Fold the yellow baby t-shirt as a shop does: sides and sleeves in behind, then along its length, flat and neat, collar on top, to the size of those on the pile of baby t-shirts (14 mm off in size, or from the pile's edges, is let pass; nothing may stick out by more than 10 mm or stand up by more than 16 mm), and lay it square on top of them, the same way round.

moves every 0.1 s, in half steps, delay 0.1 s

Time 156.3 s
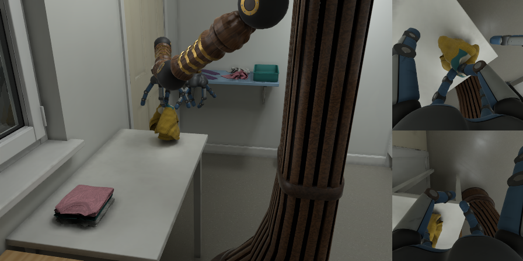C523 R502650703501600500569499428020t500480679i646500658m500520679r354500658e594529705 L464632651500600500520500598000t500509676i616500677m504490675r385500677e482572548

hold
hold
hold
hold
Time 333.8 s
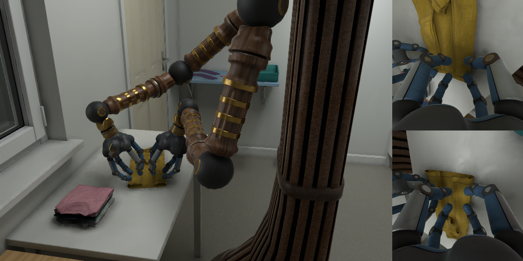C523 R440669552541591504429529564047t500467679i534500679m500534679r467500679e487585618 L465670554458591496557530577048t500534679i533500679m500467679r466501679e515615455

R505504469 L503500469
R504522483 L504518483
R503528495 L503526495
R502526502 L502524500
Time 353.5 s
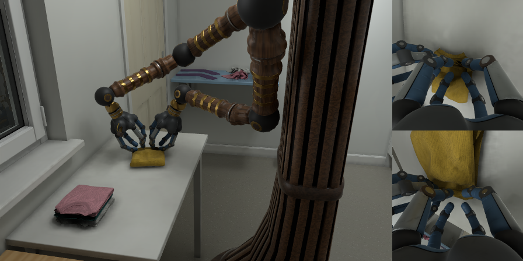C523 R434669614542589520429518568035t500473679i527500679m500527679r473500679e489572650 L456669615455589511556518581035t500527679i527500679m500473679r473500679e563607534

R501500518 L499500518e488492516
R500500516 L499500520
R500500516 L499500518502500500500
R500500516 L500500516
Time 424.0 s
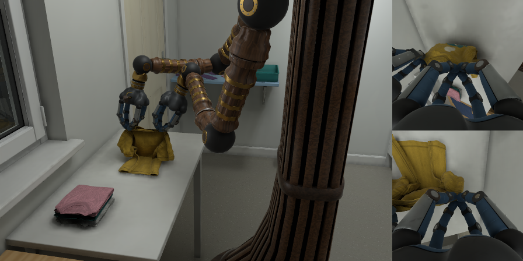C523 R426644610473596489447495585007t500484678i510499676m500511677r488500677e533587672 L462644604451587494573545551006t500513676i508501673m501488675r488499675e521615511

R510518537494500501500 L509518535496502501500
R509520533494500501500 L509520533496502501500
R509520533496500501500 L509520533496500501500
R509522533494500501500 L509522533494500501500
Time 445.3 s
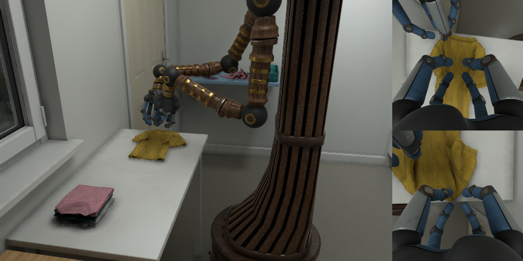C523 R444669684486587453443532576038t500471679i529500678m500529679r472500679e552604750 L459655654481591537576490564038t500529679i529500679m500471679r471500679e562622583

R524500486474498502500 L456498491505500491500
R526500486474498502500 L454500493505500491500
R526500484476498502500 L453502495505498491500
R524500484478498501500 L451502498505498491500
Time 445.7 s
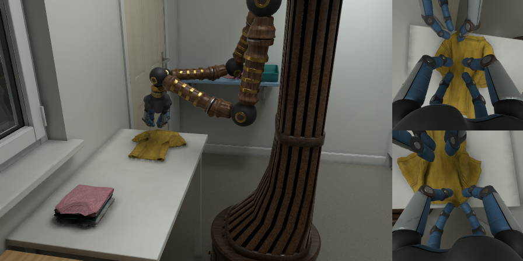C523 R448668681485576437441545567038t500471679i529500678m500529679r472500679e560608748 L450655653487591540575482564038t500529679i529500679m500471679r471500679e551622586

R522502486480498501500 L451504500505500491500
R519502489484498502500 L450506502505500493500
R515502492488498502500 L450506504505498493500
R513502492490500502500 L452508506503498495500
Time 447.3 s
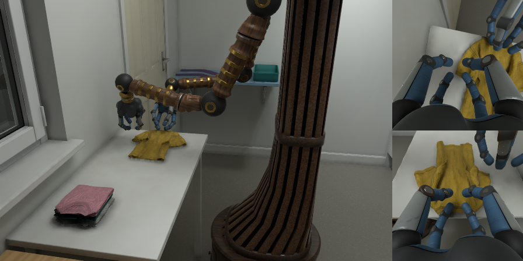C523 R456670676484557420439558554038t500471679i529500678m500529679r472500679e570614738 L422660656499588547570467563038t500529679i529500679m500471679r471500679e521613593

R510500498 L504508497
R514502498e503498504 L506512499
R514502496 L506516499
R514504498 L504520499
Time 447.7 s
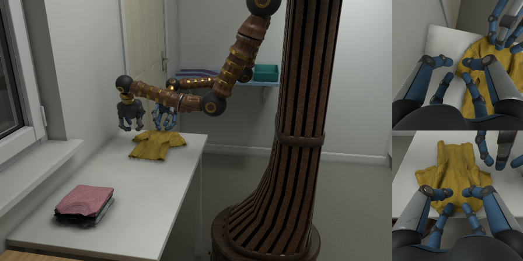C523 R457670676484557420439558554038t500471679i529500678m500529679r472500679e572614738 L422662656500588547570467563038t500529679i529500679m500471679r471500679e522613592

R514506496 L504524499498500500500
R510508496 L506526499
R506510497 L504526499
R504510499 L502526500
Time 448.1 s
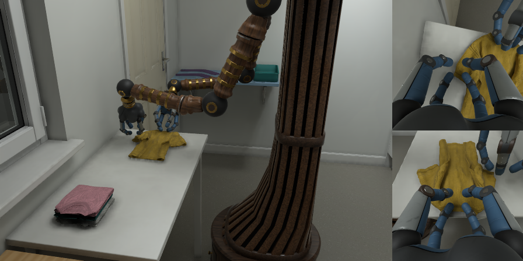C523 R459672675484557420439558554038t500471679i529500678m500529679r472500679e574615737 L423667656500589546570467564038t500529679i529500679m500471679r471500679e523613592

R504508499 L502524500
R502506500 L502520498
R502504500 L504516497498500500500
L502512498
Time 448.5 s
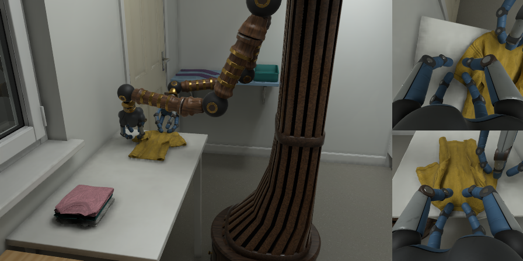C523 R459674675484557420439558554037t500471679i529500678m500528678r472500678e574615736 L423673656500589546570467564038t500529679i529500679m500471679r471500679e523613592

R502502498r498501501 L500506500
L500504500
Rm498502501
Rr497502501
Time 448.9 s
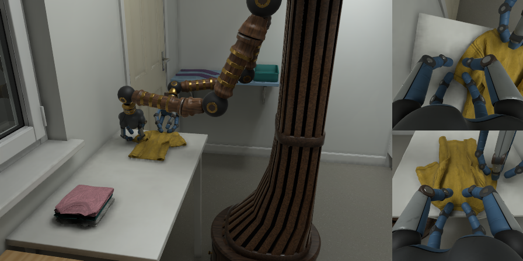C523 R459674675484557420439558554036t500471679i529500678m501527678r473499678e574615736 L423675656500589545570468564038t500529679i529500679m500471679r471500679e523613593

Lr500499500
Rm498503501 L502500498
Rr497502501 Lr499499500
hold
Rm498503501
Rm497503501r496503501
Lr498499501
Rm497504501
L502500500500500502500
R502504500 L502500500501500504500t500498500i498500500m500502500r501499501
Rm498504502r496503502 L504502499t500496498i496500498m500505498r503499498
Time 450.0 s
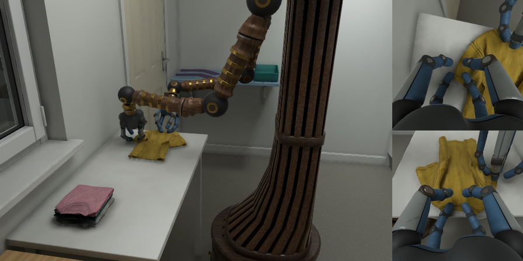C523 R459674675484558420439558554037t500471679i529500678m500528678r472500678e574615736 L423675656499589545570468564038t500529679i529500679m500471679r472501678e523614592

L504502497t500493497i490500496m500510496r509499496
Rm497504502 L504502497t500490495i485500493m500515492r514500493
L503500495t500498502i499500502m500501502r500500503
L505500495i503500504r496500504
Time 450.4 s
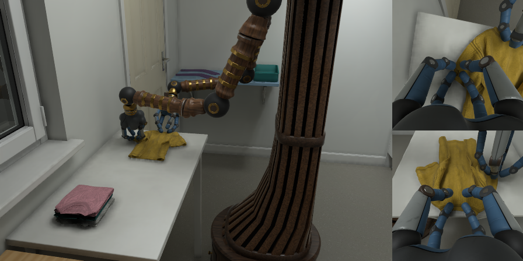C523 R459674675484558420439558554037t500471679i529500678m500528679r472499679e574615737 L424676656498589545570469564017t500520675i517500674m500483674r483500674e524614592

Rr496504501 L505500495t500504502i505500503m500494503r495500503
L505500495500500502500t500495497i493500497m500507497r506500497
L505502495t500495500i497500501m500503501r502500502
L506502497t500498501m500501502r500500502
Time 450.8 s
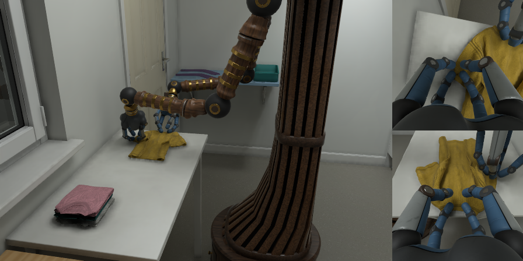C523 R459674675484558420439558554037t500471679i529500678m500528679r472499679e574615736 L424676655498589545571469564019t500520677i518500676m500482676r482500676e526615592

Rm497505501 L504500497t500499502i499500502m500501502r500500502
L505502495t500499500i499500499m500501500r499500500
Rr495504501 L505504495t500495498i493500496m499506497r505500498
Lt500496500i496500500m499503501r502500502
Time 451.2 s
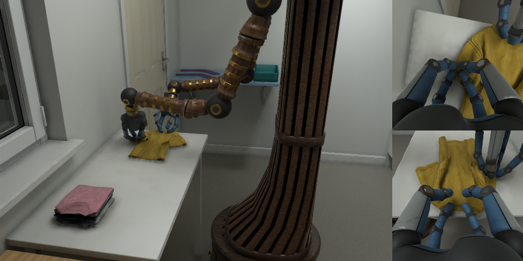C523 R459674675484558420439558554037t500471679i529500678m500528679r472500679e574615736 L425677654497589545571470564014t500518678i517500678m501484678r484500677e527615591

Lt500497501i498500502r500499503
Lt500497501i499500502m499502502r500499502
Rr495505501 Lt500495500i496500500m499504500r503499501
R502506500r495504502 Lt500495500i495500500m499505500
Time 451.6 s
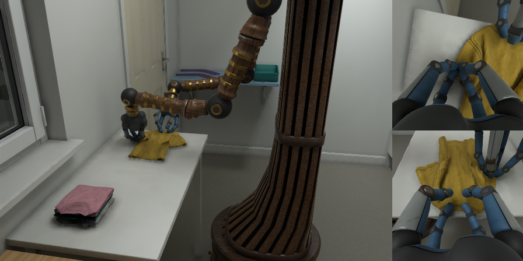C523 R459674675484558420439558554037t500471679i529500678m500528679r472500678e574615736 L425677654497589545571470564006t500513679i514500679m501488679r488501678e527615591

Lt500494500i494500500m499505500r504499501
Rr495505502 Lt500493499i493500499m499507500r505499500
Lt500491499i490499500m499508501r506499501
Lt500490498i489499498m499509499r508500500
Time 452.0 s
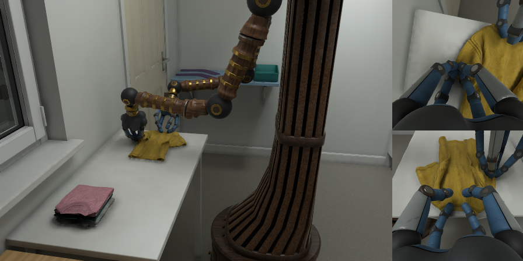C523 R459674675484558420439558554037t500471679i529500678m500528679r472500679e573615736 L425676654497589545571470564001t500511682i513501682m501490681r490500680e527615591

Lt500489497r510500499
Rr494505502 Lt500486493i482499492m499515493r514499493
Lt500480489i474499487m499523488r521499488
Lt500476487i468499483m499528484r527499484
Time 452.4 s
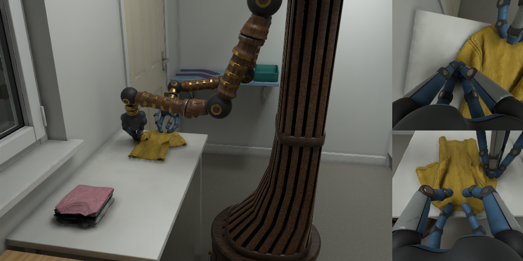C523 R459674675484558420439558554037t500471679i529500678m500529679r472500679e573615737 L425676654497589545571469564000t500512684i512502684m501492683r491501683e527615591

hold
Li469498483
hold
hold
Rm496505502
hold
hold
hold
hold
hold
Rr494505502
hold
Rm496505501
hold
hold
R502506500
hold
hold
hold
hold
hold
Rm496505502
Rr493504502
hold
hold
hold
hold
hold
hold
hold
hold
Rr494504502
Rm496504501
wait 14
Rm497504502
hold
hold
hold
hold
Rm497504501
hold
hold
hold
hold
Rm497504501
hold
hold
hold
Rm497504501
hold
hold
L501500506
R502504500 L501492508498500502500
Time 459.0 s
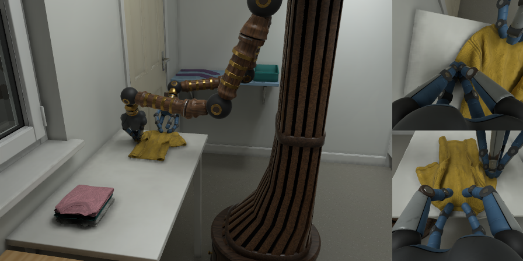C523 R459674675484558420439558554038t500471679i529500678m500529679r471500679e573615737 L425676654497589545571469564000t500511684i510502684m501492683r491501683e526615591

L501486508
L501480508498498502500
L501478508
L503478506500498502500
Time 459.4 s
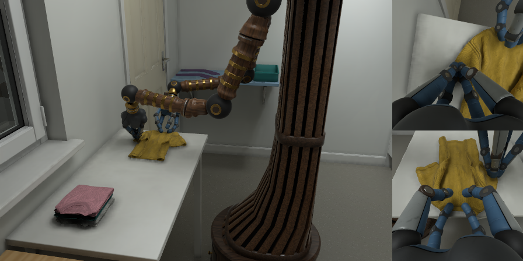C523 R459674675484558420439558554037t500471679i529500678m500528679r471500679e574615737 L425673656496590544571471565000t500510683i510501684m500491683r490500683e527615592

L503480506499498504500
L505482505499498504500
L507480507499498504500t500495496i494499497m500504497r504500496
L511480506499496504500t500496495i496500495m500502495r503500495
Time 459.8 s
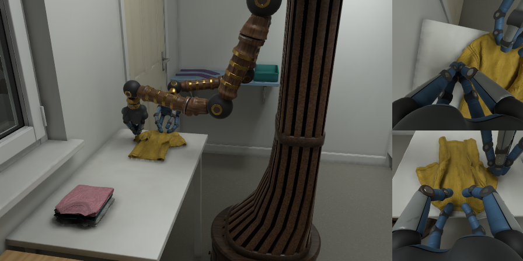C523 R459674675484557420439558554038t500471679i529500678m500529679r471500679e574615736 L425669657493590543570473566000t500510683i510501684m500491683r490500683e528616592

Rr495504501 L515480504499496506500i496501495m501503495r503501496
L516480501497496507500t500495496i496500495
L510486500t500493496i492500494m500507495r507501496
Lt500493496i490500494m500509495r508501495
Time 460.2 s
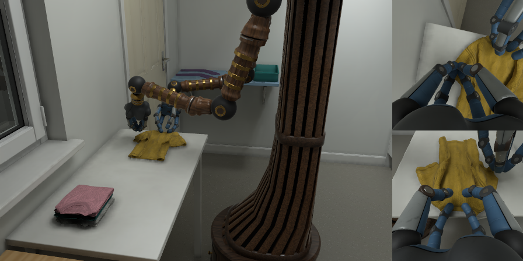C523 R459674675484557420439558554038t500471679i529500678m500529679r471500679e574615736 L428664658488590542569477569003t500511681i512501682m501489681r489500681e532617591

Rm498504501 Lt500493496
hold
hold
Li491500495
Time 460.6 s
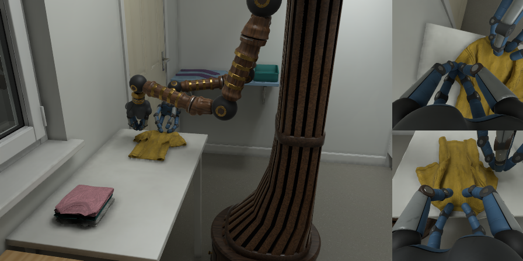C523 R459674675484557420439558554038t500471679i529500678m500529679r471500679e574615736 L428664658488590541569478569002t500511680i512501681m501489680r489500680e532617591

Rr495503502 L502500500t500497497i494500496m499505496r504500497
Lt500509499i507500498m499492499r492500499
L500502502502502500500t500519500i521499499m499475502r478500500
Rm498504502 L498502502504502497500t500521500i526499501m500475501r474500501
L496502501t500517499i519500500m500482499r481500500
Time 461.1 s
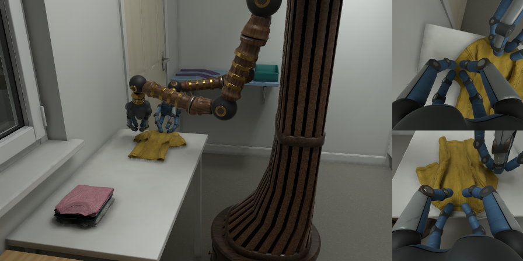C523 R459674675484557420439558554038t500471679i529500678m500529679r471500679e574615736 L428665659489590542570477568029t500524680i523500679m500475681r477500679e532617592

L498502502502502498500
L498502502501502496500i502500499m500498499
L496502503503502495500t500501500r499500500
L496502503504502497500
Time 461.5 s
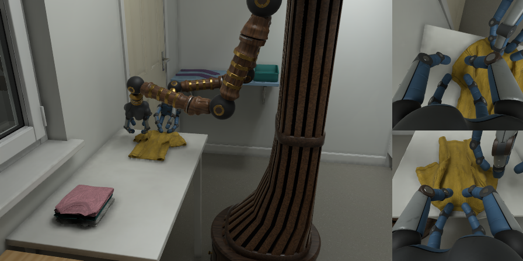C523 R459674675484558420439558554038t500471679i529500678m500529679r471500679e574615736 L427665660492590544570474567053t500537679i537500679m500464679r463500679e530616592

L498502502504502497500t500499500i499500500r501500500
L498502502504502497500
L498504502503502495500t500499500
L498504502r501500500
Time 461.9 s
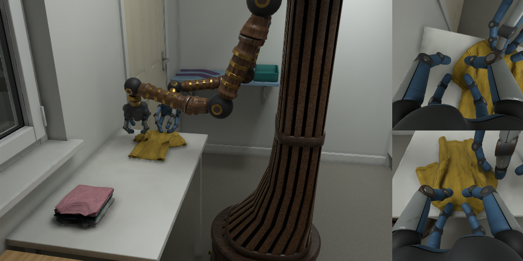C523 R459674675484558420439558554038t500471679i529500678m500529679r471500679e574615736 L426666661494589546570471565052t500536679i536500679m500464679r464500679e528615592

Rr496503502 L496502501502502498500
Rm499504501 L496500501502502498500
L498502500502502498500
L500502502502500498500
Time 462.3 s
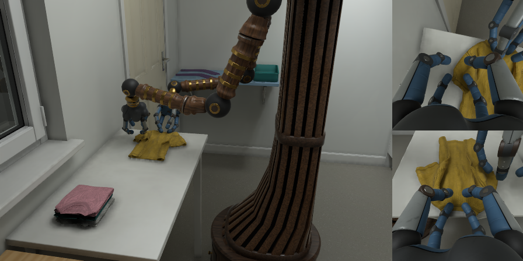C523 R459674675484558420439558554038t500471679i529500678m500529679r471500679e574615736 L426667661497588547570468564052t500535679i536500679m500464679r465500679e526615593

Rr496504501 L500500502502500498500
L500504500
Rm498504501 L500514498
L502520498
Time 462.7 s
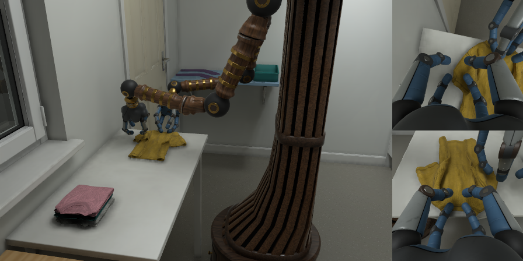C523 R459674675484558420439558554038t500471679i529500678m500529679r472500679e574615736 L425668662499588548570467563052t500535679i536500679m500464679r465500679e525614593

L502522500
L502520500
L502518498
Rr495504501 L502512498
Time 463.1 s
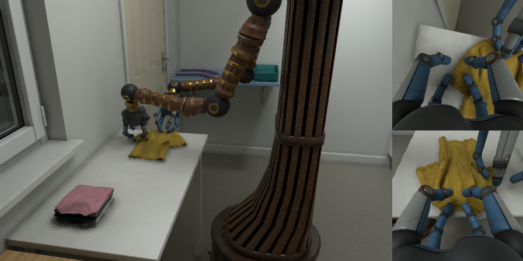C523 R459674675484558420439558554037t500471679i529500678m500529679r472500679e574615736 L425673662499588548570467563052t500535679i536500679m500464679r465500679e525614593

L500508498
L500504500
L502502500
hold
Rm497505501
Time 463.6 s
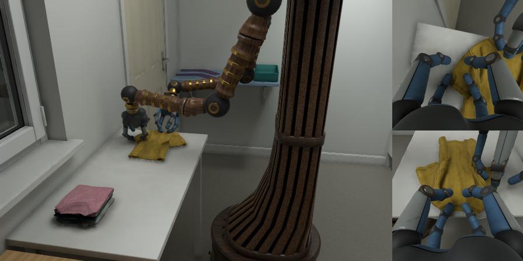C523 R459674675484558420439558554038t500471679i529500678m500529679r472500679e574615736 L425675662499588548570467563052t500535679i536500679m500464679r466500678e525614593

L502500500502500500500r498500501
hold
Rr495503501 L500500498
Lr497500501
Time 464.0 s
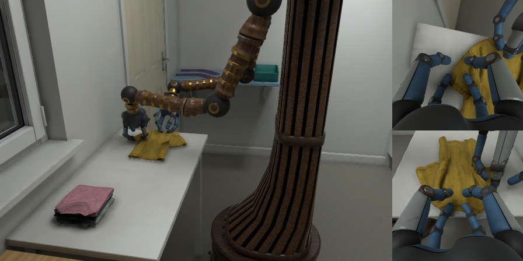C523 R459674675484558420439558554038t500471679i529500678m500529678r471500679e574615736 L425675662499587549570466563052t500535679i536500679m500464679r466500678e525614593

Lr497499501
hold
Rm498505502
Li498500499m500501500r500499500
L504502497t500496498i493500497m500506497r505499498
Rr495503502 L505502495t500498500i497500500m500502500r501499500
L505502495t500497501i497500501m500503501r502499501
L505502495t500498501i498500501r501500501
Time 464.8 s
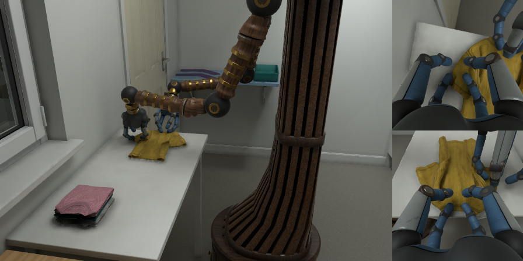C523 R459674675484558420439558554038t500471679i529500678m500529679r472500678e574615736 L426675661499587549570466563046t500533678i531500678m500468677r469500677e525614593

L507502495t500496500i496500500m499504500r502500501
Rm498504502r495503502 Lt500495500i495500500m499505500r503500501
L506502497t500495500m499505500
L505502495t500495500i495500500m500504500r503499501
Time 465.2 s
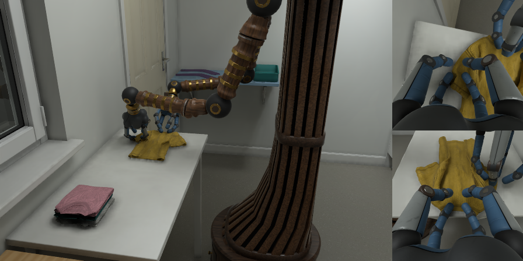C523 R459674675484558420439558554038t500471679i529500678m500529679r471500679e574615736 L427675660499587549570466563038t500529679i528500679m500471679r473501678e526615592

L505502495t500498500i499500500m500502500r500499501
L506502497t500496498i494500497m500505497r504499498
L506502497t500492496i487500494m499512494r510499495
L505502495t500491496i486500494m499513494r511500495
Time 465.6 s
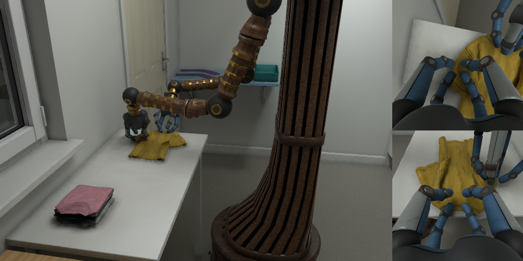C523 R459674675484558420439558554038t500471679i529500678m500529679r471500679e574615736 L428676660499587549570466563029t500524678i524500678m501476678r478500677e527615592

L505500495t500491496i487500493m500513494r512500494
L505500495t500503504i505500505m500494505r495500505
L505500495t500504505i506499506m499491506r495499506
Rm498504501 Lt500502504i504499505m499490505r491499505
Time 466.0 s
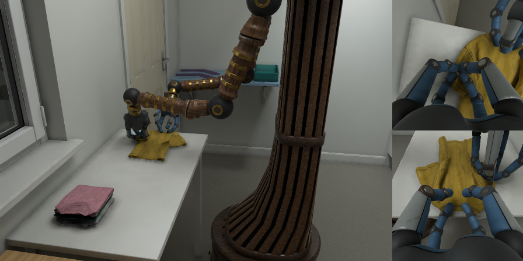C523 R459674675484558420439558554038t500471679i529500678m500529679r471500679e574615736 L428676659499587549570466563011t500516675i513501674m501485674r485501674e528616592

Lt500501500i502500501m500498501r497499501
L504502499t500495498i494500497m500507498r505499498
Lt500491495i488500493m500513494r512499494
Lt500488493i483500490m500518490r517500491
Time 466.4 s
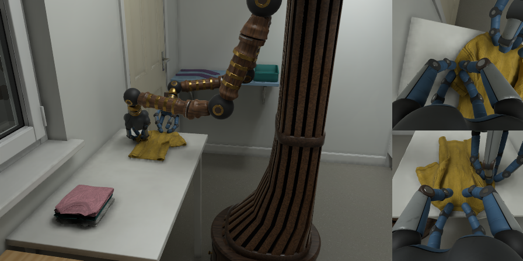C523 R459674675484557420439558554038t500471679i529500678m500529679r471500679e574615736 L429676659499587549570466563018t500518678i517500678m500481678r483500677e529616591

Lt500491495i486500492
Lm499512493
Li488501493
hold
Lm498512494
hold
hold
Lm498512493
Rr496503501
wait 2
L498488502498500502500
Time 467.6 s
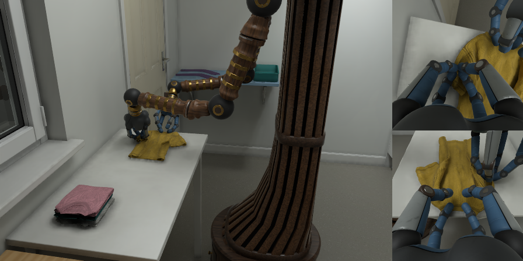C523 R459674675484558420439558554038t500471679i529500678m500529679r471500679e574615736 L429676659499587549570466563005t500512676i511499675m502487675r489502675e529616591

R504506499 L499478504498498502500
L499474506498496502500
L501476506498496502500
Rr495504502 L503476506498496502500
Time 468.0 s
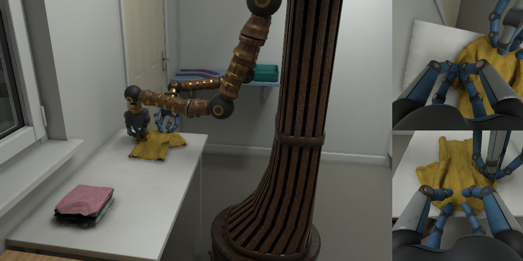C523 R459674675484558420439558554037t500471679i529500678m501529679r472500678e574615736 L428673660497588548569468564005t500512676i511499675m502487675r489502675e529616592

L503476506498494502500
Rr494504502 L503478506500494502500
L505478505500494502500
L509478503498492502500
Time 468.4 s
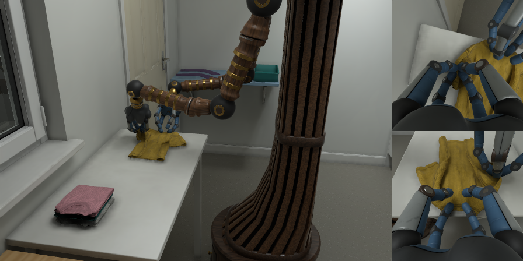C523 R460674675484558420439558554038t500471679i529500678m501529679r472500679e574615736 L429668661493588547567469567005t500512676i511499675m502487675r489502675e531616592

L512476502499492504500
Rm497505501 L516478501499492504500
L518480501498490502500
Rm496505501r493504502 L518482499498490502500
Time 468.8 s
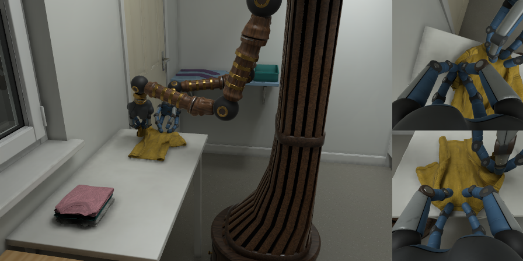C523 R460674675484558420439558554038t500471679i529500678m501529679r472500679e574615736 L431663662488589545564472572006t500512676i511499675m502487675r489502675e535618591

L520486501499490504500
L520492501499490504500
L522496501499490504500
L524496500497488505500
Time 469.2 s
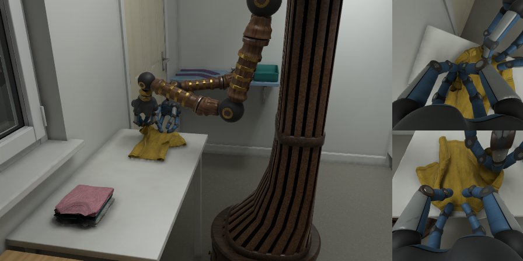C523 R460674675484558420439558554038t500471679i529500678m500529678r472500679e574615736 L435660662483589543559474577006t500512676i511499675m502487675r489502675e540619590

L526496500497488505500
L528498498496488503500
L530498497498488502500
Rr493504502 L530500499499490504500
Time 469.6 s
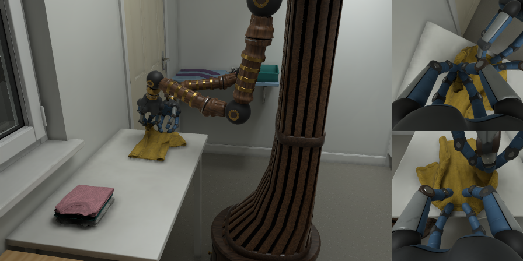C523 R460674675484558420439558554038t500471679i529500678m500529678r472500679e574615736 L440660662476589539552478583006t500512676i511499675m502487675r489502675e547621589

L530502497499490504500
Rm496504502 L530504497499490504500
Rr492504502 L530508497498490502500
Rm495504502 L528512498498490502500
